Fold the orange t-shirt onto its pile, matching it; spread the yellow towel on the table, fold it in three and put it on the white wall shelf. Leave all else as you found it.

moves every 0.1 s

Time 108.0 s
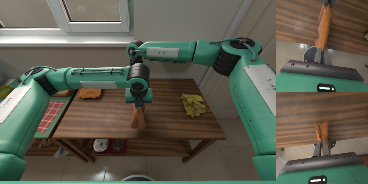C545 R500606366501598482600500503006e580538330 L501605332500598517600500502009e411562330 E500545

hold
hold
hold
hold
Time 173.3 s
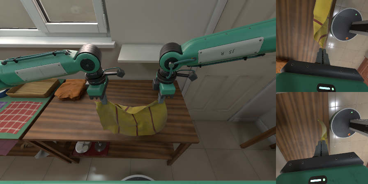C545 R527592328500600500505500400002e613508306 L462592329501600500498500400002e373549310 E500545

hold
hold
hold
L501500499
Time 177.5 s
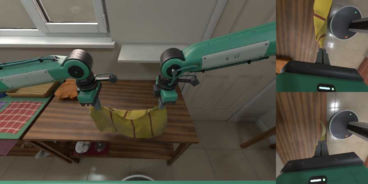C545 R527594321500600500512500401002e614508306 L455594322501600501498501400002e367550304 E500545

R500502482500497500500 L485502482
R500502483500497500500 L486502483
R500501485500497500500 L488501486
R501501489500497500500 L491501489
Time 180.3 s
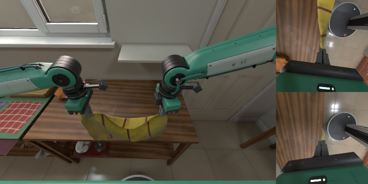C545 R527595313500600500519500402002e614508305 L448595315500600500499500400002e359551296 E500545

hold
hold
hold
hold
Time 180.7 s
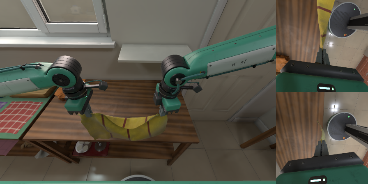C545 R527595313500600500519500402002e614508305 L448595315500600500499500400002e359551296 E500545

hold
R501500498500499500500 L499500498
R502500496 L498500496
R504501494500498500500 L497500494
R506501492 L497501492
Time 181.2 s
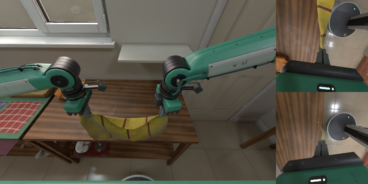C545 R528595312500600500520500402002e615508305 L447595314500600500499500400002e359551295 E500545

R507501490500499500500 L496501491
R507501490500499500500 L495501490
R507502491500498500500 L494501490
R506502492 L495502492
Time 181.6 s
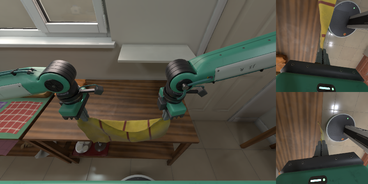C545 R530596309500600500523500403002e617509303 L445596310500600500499500400002e356552292 E500545

R505501493500499500500 L497501494
R504500495500499500500 L498500495
hold
hold
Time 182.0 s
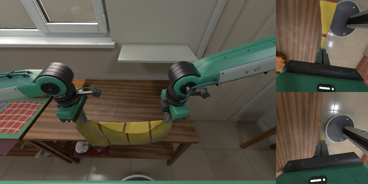C545 R532596307500600500524500403002e619509302 L444597308500600500499500400002e355552290 E500545

hold
hold
hold
hold
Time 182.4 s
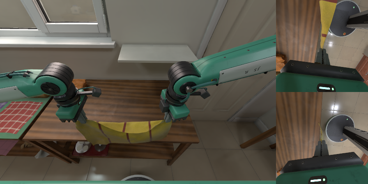C545 R532596307500600500524500403002e619509302 L444597308500600500499500400002e355552290 E500545

hold
hold
hold
hold
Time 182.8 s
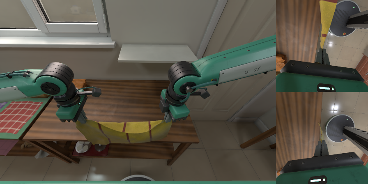C545 R532596307500600500524500403002e619509302 L444597308500600500499500400002e355552290 E500545

hold
hold
hold
hold
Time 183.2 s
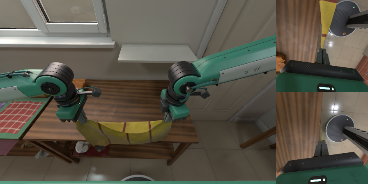C545 R532596307500600500524500403002e619509302 L444597308500600500499500400002e355552290 E500545

hold
R501500496498500500500 L500500497498500499500
R502501494496501500500 L499501495496500499500
R503503493494502500500 L498502493494500500500
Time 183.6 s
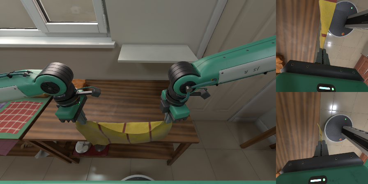C545 R532597306500600496523496403002e619510303 L444597307501600496499496400002e355552290 E500545

R504504491494502500500e502504501 L498503491494500501500
R504505490494501500500e502504501 L498504490494500500500
R504506490494501500500 L497505490494500500500
R504507491494502500500 L497505491494500500500
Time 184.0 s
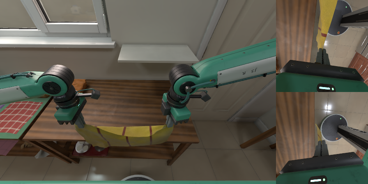C545 R534599303500599487521487403002e620512303 L442599304500599487499487401002e354554289 E500545

R503508493494502500500 L498506493494500500500e500502500
R502511497496502500500 L499510496e500501500
R501514499 L500514499
R501518500500501499500 L500518500
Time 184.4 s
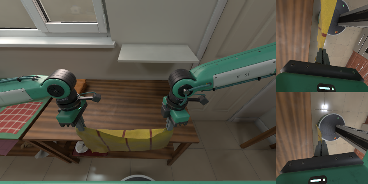C545 R534604302500598482519483403002e620515305 L442604303500598483499483402002e353554288 E500545

R501522500 L500521500
R501523501500501500500 L500522501
R501521501500501500500 L500521501
R501516500501502500500 L501516500
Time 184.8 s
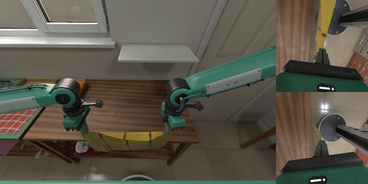C545 R534614302500598482517482403002e619520308 L442613304500598482499482402002e353559288 E500545

R501511499 L501511499
R501505499 L500505499
hold
hold
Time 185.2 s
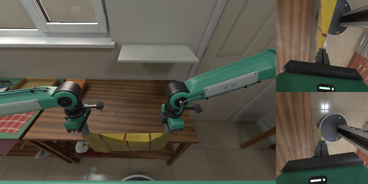C545 R534616302500599483516483403002e618521309 L442615304500599483499483401002e353560287 E500545

L501499499
hold
hold
hold
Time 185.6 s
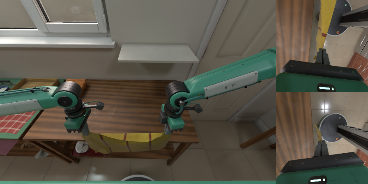C545 R534616302500599483516483403002e618521309 L442615304500599483499483401002e353560288 E500545

hold
hold
hold
hold
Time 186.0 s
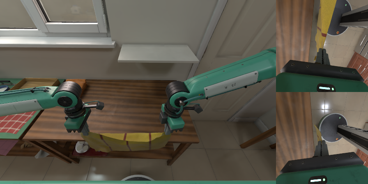C545 R534616302500599483516483403002e618521309 L442615304500599483499483401002e353560288 E500545

R500501499499501504500 L500501500
R500503500498502508500 L500503500
R501506501498502510500 L500506501
R502509503499502510500 L500508502
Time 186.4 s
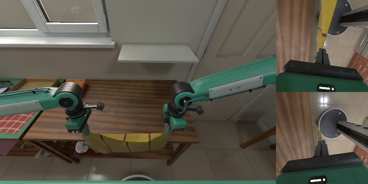C545 R534618303489598481516483403002e624526307 L441617304500598483499483402002e353561287 E500545

R502511504499501509500e518516491 L499510503
R502512504498501509500e517516491 L499511504
R502512504498502510500 L498512504
R502512503499502510500 L499512504
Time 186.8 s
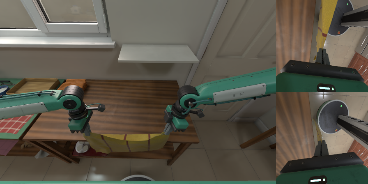C545 R535623305477595479516482403002e632533302 L441622306500598483499483402002e354563287 E500545

R502511503499502510500 L499511503
R502509503498502509500 L499509503
R501506502498502509500 L499507502
R500503501499501509500 L500504501
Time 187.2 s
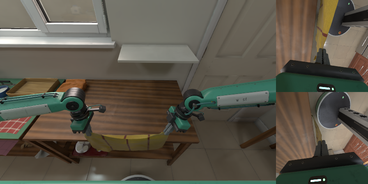C545 R535627306462590478516483403002e638541297 L440627308500598483499483402002e354565287 E500545

R500501500500501506500 L500501500
hold
hold
hold
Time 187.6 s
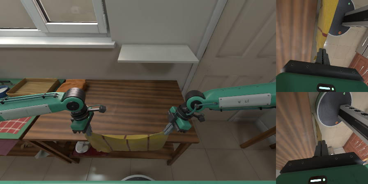C545 R535627307458588478515483403002e641543295 L440627308500599483499483402002e354565287 E500545

hold
hold
hold
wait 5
R500502501499501500500 L500502501
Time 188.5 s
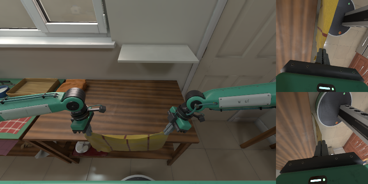C545 R535627307458588478515483403002e641543295 L440627308500599483499483401002e354565287 E500545

R500504504 L500504504499500500500
R500507509499502500500 L500508509
R501510513499502499500 L500511514
R501513517499502499500 L500513517499500500500
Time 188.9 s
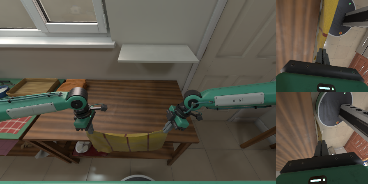C545 R535630310458588478513482403002e639544296 L440630312500598482499482402002e355567289 E500545

R501515520499502500500 L500515520
R501516522499502500500 L499516521
R501517522 L500516522499501500500e509504512
R501515522500502499500 L500515522
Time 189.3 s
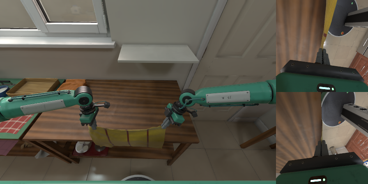C545 R536637319458588477511480403002e636548300 L440637321500598480498480402002e358569293 E500545

R501514521 L500514522
R500512520499502500500 L500513519499500501500
R500512520499502500500 L500512519
R501512520499502499500e490507510 L500511520499500500500
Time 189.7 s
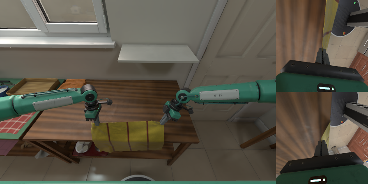C545 R536644330458588477508478403002e633552304 L440643331499598478498478402002e362571297 E500545

R501512521499502499500e487506512 L500512521
R501511521498502500500 L500511522499500500500
R501511522498502500500 L500511522
R501511522 L500510522499500500500
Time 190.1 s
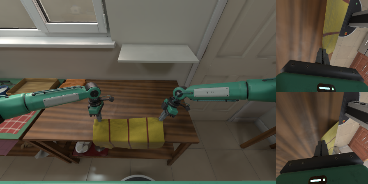C545 R536649339457587475505475403002e629555307 L440648340500597476498476403002e366574301 E500545

R500510522499502499500 L500511522498500500500
R500509521499502499500 L500510521
R501509521499502499500 L501509520499500500500
R501508521499502500500 L500508520499500500500e515503513
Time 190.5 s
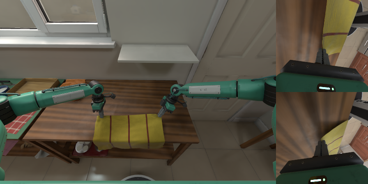C545 R536653348458587475503474404002e625559311 L440653349500596473498473404002e372576306 E500545

R501507519498502500500 L500507520e515502513
R500506520499501499500 L500506520499500501500e516503513
R500506520 L501506520e516504512
R500506521499500499500 L500506521499500500500
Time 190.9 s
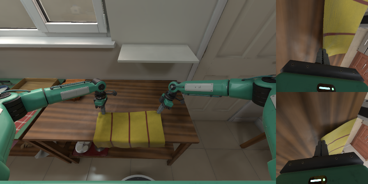C545 R536656356458587474502472404002e620562314 L440655357499596472498472404002e378577310 E500545

R501506521 L500506522
R500506522499501499500 L501505522499500500500
R501506522499501498500 L501505522
R500505522 L500505522
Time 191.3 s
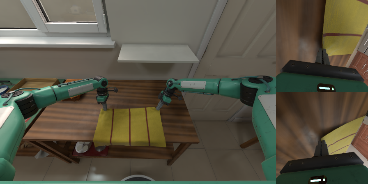C545 R537659366459587472500470405002e613566318 L441658368500595470498470405002e385579315 E500545

R500505521500500499500 L500506521499500500500
R500505520499500499500 L500505520
R500504519499501499500 L501504519
R501503518499501498500 L500503518500500500500
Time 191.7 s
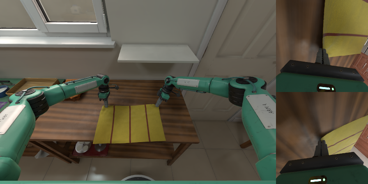C545 R537661375460587471499468405002e606569321 L441661376500595468498468405002e392581318 E500545

R501503515 L500503516499500500500
R500503512499500499500 L500502512
R500502510499500499500 L501502510499500501500
R500500507499500499500 L500501507
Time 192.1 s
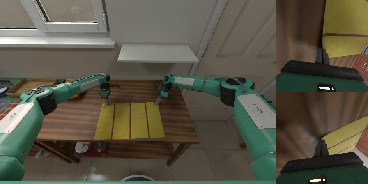C545 R537662380461587470499467406002e599572323 L441662382500594467499467406002e399582321 E500545

R500500504499501499500 L500500504499500500500e513499506
hold
R501499499500500499500
hold
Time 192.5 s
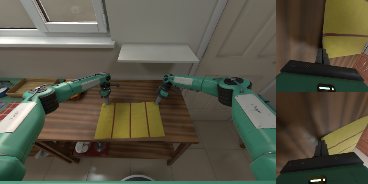C545 R537663381462587469498466406002e597572324 L441662383500594466498466406002e401582322 E500545

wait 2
R500499499
L500499499
R500499499 L500499501
L500499504
R500499500 L500499506
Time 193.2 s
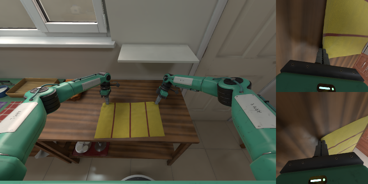C545 R537663381462587469498466406002e597572324 L441662384500594466499466406002e402582323 E500545

L500499507
R500500500 L500499507
R500500499500500500518 L500499506500500500518
hold
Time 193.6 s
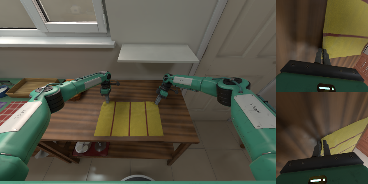C545 R537663382462587469498466406010e597573324 L441663387500594466499466406005e406582324 E500545

hold
hold
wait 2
R502495503 L501496503
R504492507 L501492507500500500503
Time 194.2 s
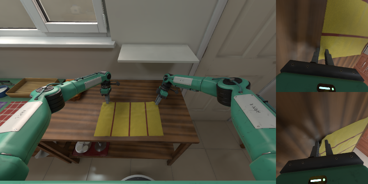C545 R537663382462587469498466406020e597573324 L441662388500594466499466406020e407582325 E500545

R505488509 L501488509
R505487507501499500504 L500486508501501500500
R505486503505495498500 L501485504504505500500
R505486497509491496504 L502485500508510499504
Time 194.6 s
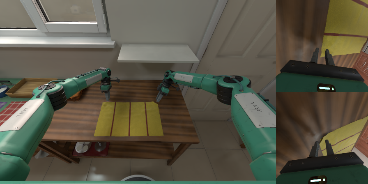C545 R539659385463588469499467406024e597570325 L441658391500594466497466406023e409580326 E500545

R505485491511489494500 L504484497510512498500
R505484488512489494503 L505483497510512497503
R505485486511489494500 L507483497509512497500
R505486486511488494503 L508483497509512497503e486489497
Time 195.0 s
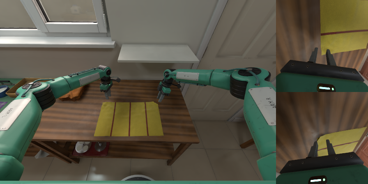C545 R541653382474594479512482402030e604559323 L443652391498598480480480404030e399576323 E500545

R504487486511488494500 L509484497509512498500
R503488487511488495500 L508486497509513498500
R503491491511488495500e503479498 L506490498509513498500
R502494494511489494500e500482499 L504493499509511497500
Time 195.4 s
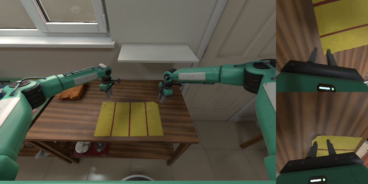C545 R543648377485598491528496404033e609550321 L446646390498600493463493408033e392571321 E500545

R501496497507493496500 L502496500506507498500
R500498498502498499503 L501499499502503499503
R501499500500500500500
L500499499
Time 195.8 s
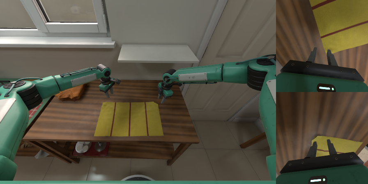C545 R543647376490599498536502407036e609547321 L447645390500600500454500411036e390571320 E500545

hold
hold
hold
hold
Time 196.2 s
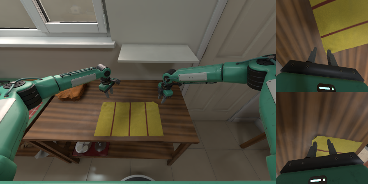C545 R543647376490599498536502407036e609547321 L447645390500600500455500411036e390571320 E500545

R500500493501493499500 L506500498501506501500
R500500486501486498503 L513500497502512501503
R500500477501483497500 L524501494503515501500
R500501470502483497500 L533501492503515500500
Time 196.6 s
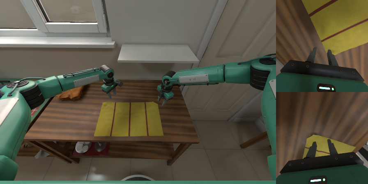C545 R543648370493600498553502415039e610546320 L454646389499600503441502419039e392572321 E500545

R500502462502483497500 L542502490503516500500
R499502457501483498500 L547503489503516501500e526502512
R499502457501483498500e512504494 L550504489503515501500e530501513
R499502458501482497503e512508494 L551503490503515501503
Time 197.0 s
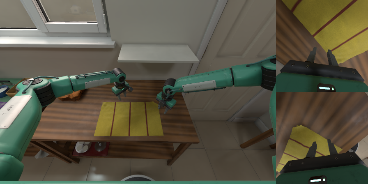C545 R543648355496600499570502429039e615544317 L471647386499600507426504433039e401572325 E500545

R499503463501482497500e506505497 L550503491503515500500
R498503468501483497500e502500499 L547504493503515500500
R497503474501486499500 L543504494502513501500
R497502478501488500500 L541503495501511502500
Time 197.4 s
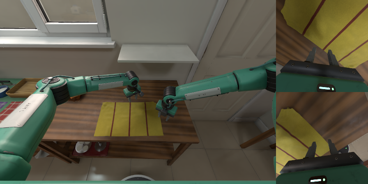C545 R542650341499600501586501449042e617545316 L493649383500599510413505452042e415574329 E500545

R497503481501488500500e505507498 L543503495500510502500
R497504481501488500500e507513497 L545504495500509502500
R496504482501489500500e505513498 L546504496500509502500
R495503483502489500500e501507500 L546504496500510502500
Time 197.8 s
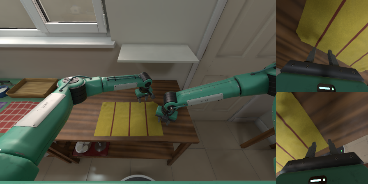C545 R540652333499600502593502464042e619549315 L512651381498600510407501464042e432576331 E500545

R495504484502488500500e497503502 L544504496500510501500
R496505485501488500500 L540505496500509501500
R496505488501488501500 L536505497501509502500
R496505490501489501500 L531505497501509502500
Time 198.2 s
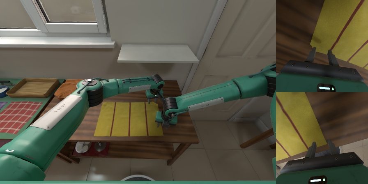C545 R539654328497600504598503481042e618550315 L528654380496599510403498477042e450578330 E500545

R497505492501489500500 L525505498500510502500
R497506494501489500500e501509500 L518506498500510501500
R498508496501492501500e504515498 L511507498500508501500
R499510497501495501500 L507509499500506501500
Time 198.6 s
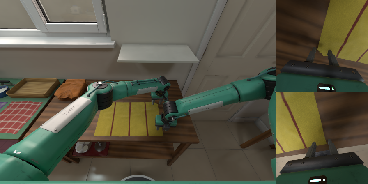C545 R538657326496600505600504494042e619553315 L535657380495599510401496490042e461579328 E500545

R499511498501496501500e503513498 L505510499500505501500
R499512498500497501500e501512499 L504510499501505501500
R499510499500497501500e501510499 L503508499501505501500
R499507499500497501500 L502505499500505501500
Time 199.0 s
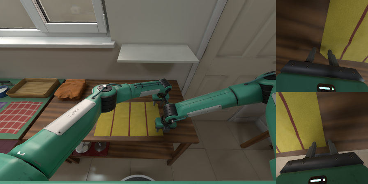C545 R538662326494600505600506499042e619558314 L537662380494599510400494497042e465582326 E500545

L500502499
L499500499500501500500
R499499499
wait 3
L498498499
